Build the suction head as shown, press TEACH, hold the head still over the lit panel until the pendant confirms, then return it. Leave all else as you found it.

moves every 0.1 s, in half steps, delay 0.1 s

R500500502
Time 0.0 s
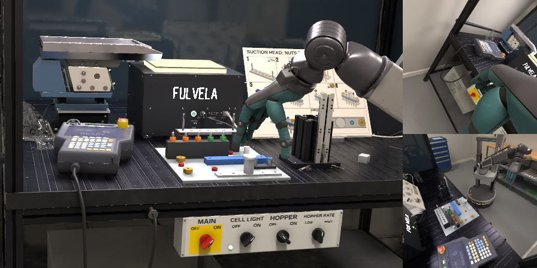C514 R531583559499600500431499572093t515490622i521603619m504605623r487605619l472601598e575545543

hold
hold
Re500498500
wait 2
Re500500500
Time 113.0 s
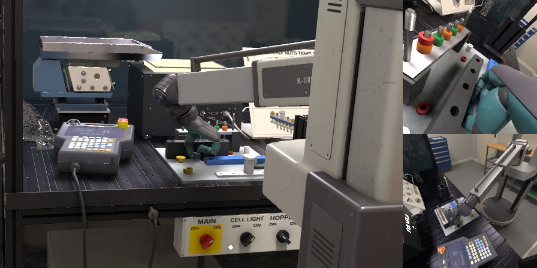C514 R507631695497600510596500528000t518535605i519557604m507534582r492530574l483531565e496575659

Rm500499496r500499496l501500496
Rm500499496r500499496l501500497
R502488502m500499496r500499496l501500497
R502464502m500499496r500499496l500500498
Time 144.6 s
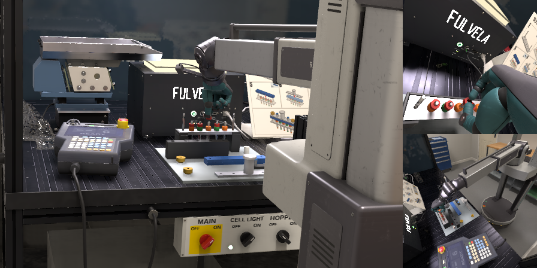C514 R511607721500600500524500597000t518536605i519558604m507532571r492528565l483531556e518554671

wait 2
R502502500
R500504500
R500508500
R502510500
R502510500
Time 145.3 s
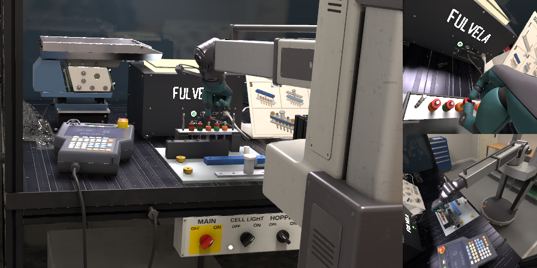C514 R511608721500600500524500597000t518536605i519558604m507532571r492528565l483531556e518555671

R502510500t499505496m500501499r500501498
R502510500
R502510500
R502510500
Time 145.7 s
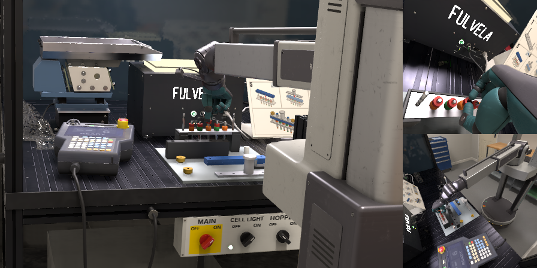C514 R511610721500600500524500597000t518536604i519558604m507532570r492529565l483531556e518557671

R500510502
hold
hold
hold
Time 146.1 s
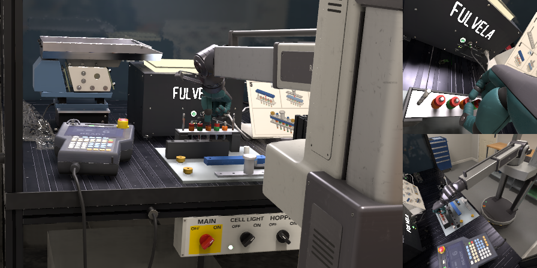C514 R511612721500600500524500597000t518536604i519558604m507533570r492529565l483531556e518558671

R502500500t500503498i501497498r500500499
Rt500499500i500499500r500500501
Ri500501500r499500500
Rr500500499
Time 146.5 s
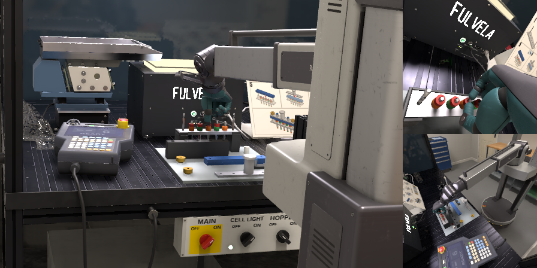C514 R511612721500600500524500597000t518536604i519558604m507533570r492529565l483531556e518558671

Rt500499500i500502500r500500499
Rt500496500i499505501m500502505r500500503l499501504
Rt500493500i499508501m500501510r500501507l499500505
Rt500494501i499507501m500500510r500501505l499501510
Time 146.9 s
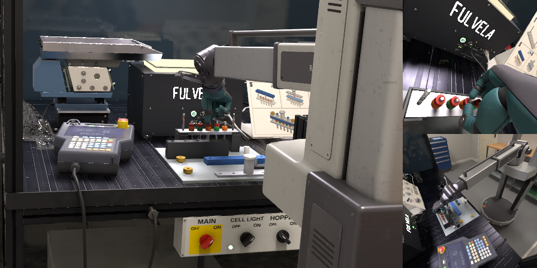C514 R511612721500600500524500597000t518534604i519560604m507533571r492529566l483531557e518558671

Rt500497500m500502509r499502508l500501510
Rr499502506l500501508
Rm499503505r500501503
Rr500501502
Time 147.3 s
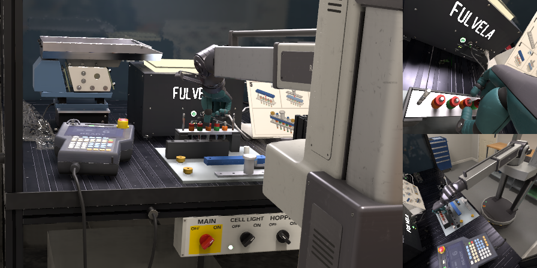C514 R511612721500600500524500597007t518528605i518567605m507535582r491531576l482532568e518558671

Rl500501502
Rm500500502
hold
R502484500t500499500i500501500
R502460500
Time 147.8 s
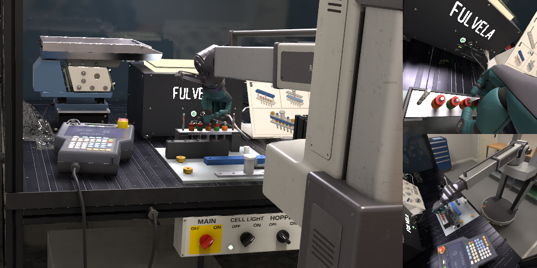C514 R511612721500600500524500597008t518528604i518567605m506536587r491532578l482532570e518558671

R494434497
R482414488
R476424487500492498500
R482460490503476496500
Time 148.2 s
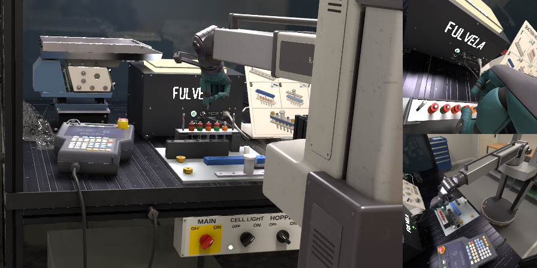C514 R508597720500600500524500597009t518528604i518568605m506536587r491532578l482532570e517548670

R489490494503466494500
R493500495505464495500
R491502494505462495500
R489502494505462495500
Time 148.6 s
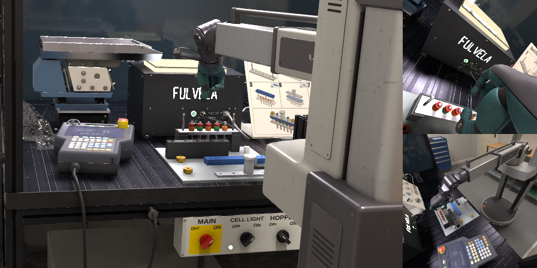C514 R506595718504600504500496600009t518528604i518568605m506536587r491532578l482532570e518544667

R489504494505462495500
R489506494505462495500
R489506494505462495500
R487506491505464495500
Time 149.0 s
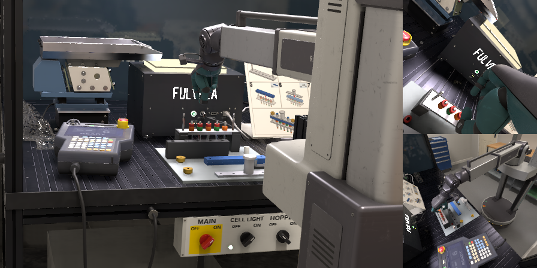C514 R503595717507599509472493596009t518528604i518568605m506536587r491532578l482532570e521545664

R487508491505464495500
R487510491505462497500
R487512491505462497500
R487514491505462495500
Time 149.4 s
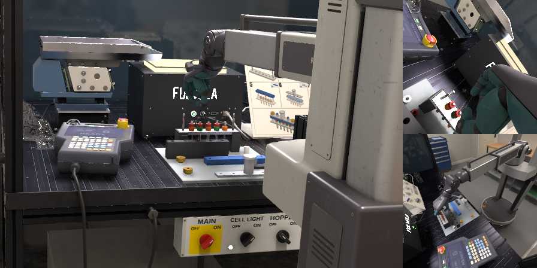C514 R500597715508599515447491584009t518528604i518568605m506536587r491532578l482532570e524547664

R485516491505462495500
R483516491503462494500
R483516491503462494500
R483516491505462495500
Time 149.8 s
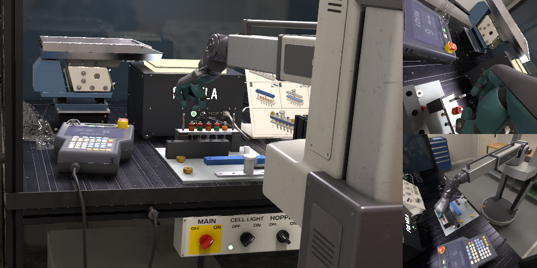C514 R497601713508598521425492566009t518528604i518568605m506536587r491532578l482532570e526550664

R485516491505462495500
R485518491505464495500
R485518491505464497500
R486518489503462496500
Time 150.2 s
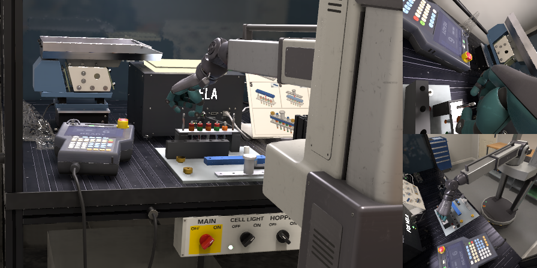C514 R493604711506596527410493543009t518528604i518568605m506536587r491532578l482532570e526553666

R485516491503462494500
R485516491505462495500
R485518491505462495500
R485518491505462495500
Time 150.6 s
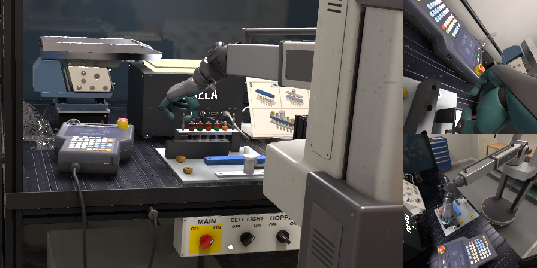C514 R489608709501595531401496516009t518528604i518568605m506536587r491532578l482532570e526556669

R485516491503464494500
R485516491503464494500
R487518491505464495500
R489518494505464495500
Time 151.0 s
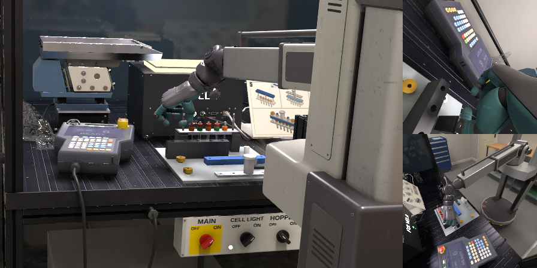C514 R486612707497594534401501489009t518528604i518568605m506536587r491532578l482532570e524559673

R493522497503472496500
R494532497500486498500
R496530497
R498514500
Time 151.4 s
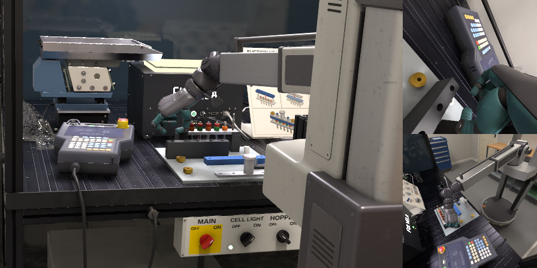C514 R484618706494593535404504473009t518528604i518568605m506536587r491532578l482532570e522563677

R500502500500500500500
hold
hold
R504518501
R506538499
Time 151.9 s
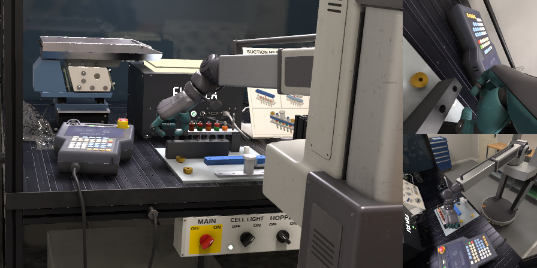C514 R483619706494593535404504473009t518528604i518568605m506536587r491532578l482532570e522565676

R504546499
R502540500
R502530500
R502520500
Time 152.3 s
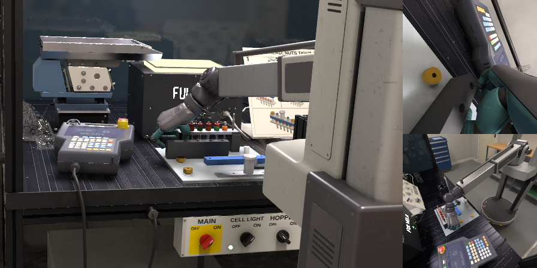C514 R484628705494593535404504473009t518528604i518568605m506536587r491532578l482532570e522572676

R502510500
hold
hold
Rt500502500i500498500
Rt500505500i500495500
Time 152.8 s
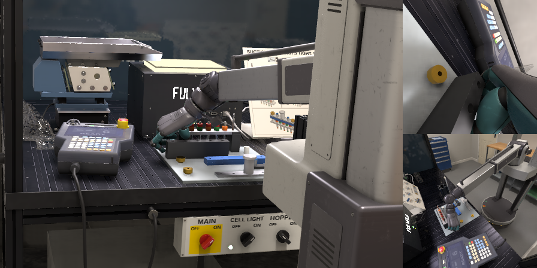C514 R484630705494593535404504473009t518528604i518568605m506536587r491532578l482532570e522575676

hold
Ri501495499
Rt500502500i501495499
Ri501495499
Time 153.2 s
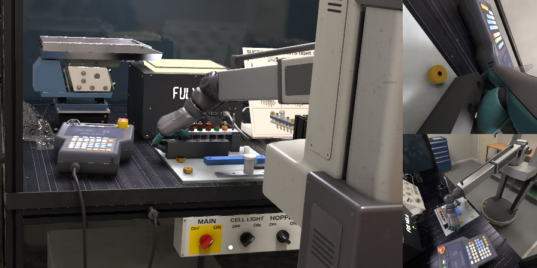C514 R484630705494593535404504473002t518532604i519563605m506536587r491532578l482532570e522575676

Ri500498499
Rt500500498m500500499r500499499l501500500
Rt500503497i500496497m500499496r500499496l501499497
Rt501505497i501494497m500498496l502499496
